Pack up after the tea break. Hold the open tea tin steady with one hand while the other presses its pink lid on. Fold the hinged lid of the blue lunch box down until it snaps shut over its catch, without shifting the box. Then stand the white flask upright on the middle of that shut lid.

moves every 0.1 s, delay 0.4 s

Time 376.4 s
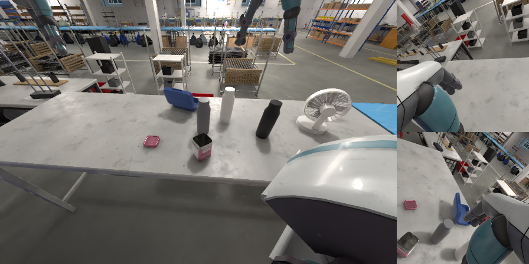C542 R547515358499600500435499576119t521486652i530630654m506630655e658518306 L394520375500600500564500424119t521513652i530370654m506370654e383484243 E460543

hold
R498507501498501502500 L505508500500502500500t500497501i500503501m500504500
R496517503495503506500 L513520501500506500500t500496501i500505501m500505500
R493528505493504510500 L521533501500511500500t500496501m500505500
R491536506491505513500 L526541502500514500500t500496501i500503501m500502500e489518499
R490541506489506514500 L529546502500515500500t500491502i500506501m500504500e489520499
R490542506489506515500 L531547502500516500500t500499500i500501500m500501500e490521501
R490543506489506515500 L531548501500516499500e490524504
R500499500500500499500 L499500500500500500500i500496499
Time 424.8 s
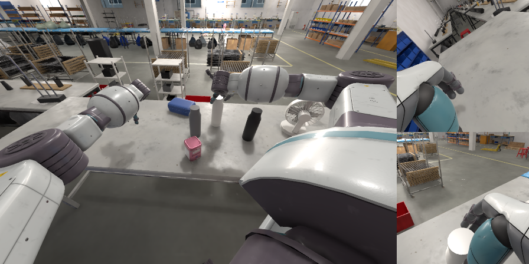C542 R537606442473586544584500554082t521506653i530609655m506609654e628548349 L395625411486599499599514499096t522500653i530384655m506384654e415564297 E460543

Rt500507500i500494500m500493500
Rt500510500i500491500m500490500
Rt500511500i500490500m500490500
Rt500511500i500489500m500489500
Rt500510500i500494500m500501500
Rt500498500i500499500m500501500
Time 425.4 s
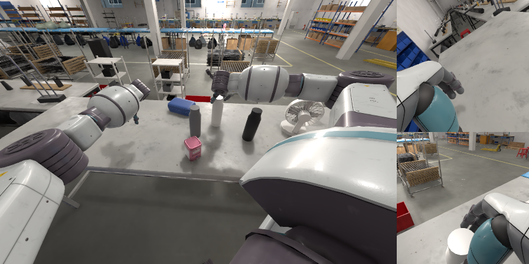C542 R537605442473586544584500554070t521513653i530603655m506602654e628548349 L395625411486599499599514499096t522500653i530384655m506384654e416564297 E460543

Rt501508499i500494499m500497499
Rt501518497i499486498m500491499
Rt502527495i499481497m500490498
R500493500
R499482500t502529494i500480496m501488498
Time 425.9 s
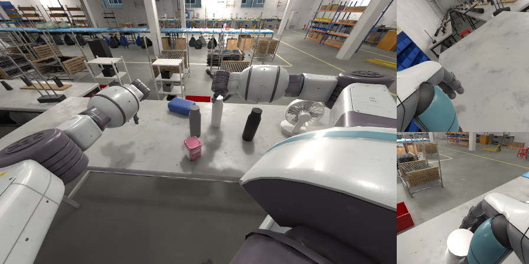C542 R537605442473586544584500554058t521519653i530596655m506598654e628548349 L395625411486599499599514499096t522500653i530384655m506384654e416564297 E460543

R491471506
R478467514e483500515
R466471522i499481496
R459476527
R456481529
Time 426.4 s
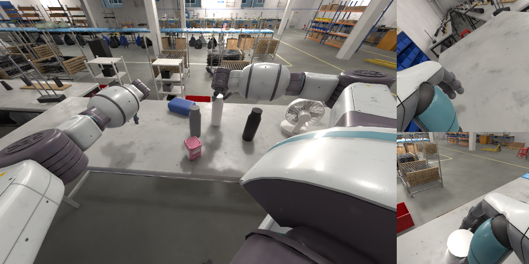C542 R536599443473586544584500554054t521520653i530594655m506596655e627547349 L395624411486599499599514499096t522500653i530384655m506384654e415564297 E460543

R456483530
R456482529
R456483529e451501524
R456485529e450499522
R456486531e449498520
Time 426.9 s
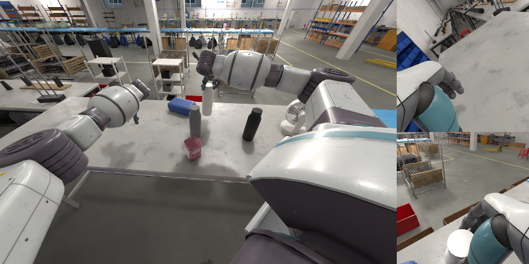C543 R516588456473586543584500554054t521520653i530594655m506596655e608551363 L395625411486599499599514499096t522500653i530384655m506384654e416564296 E460543

R455488531
R456488531
R457489530
R459491529501501500500
R463496526
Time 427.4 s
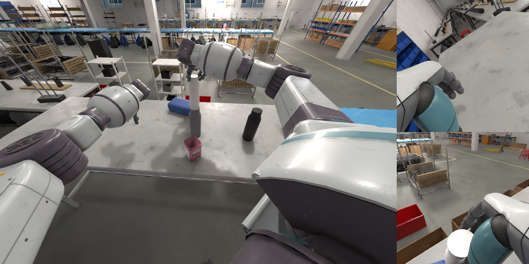C542 R493581472473586542584500554054t521520653i530594655m506596655e581550374 L395625411486599499599514499096t522500653i530384655m506384654e415565296 E460543

R468501523
R479508516
R491514508 L501500500
R500513502t504529494m500489497
R502506499
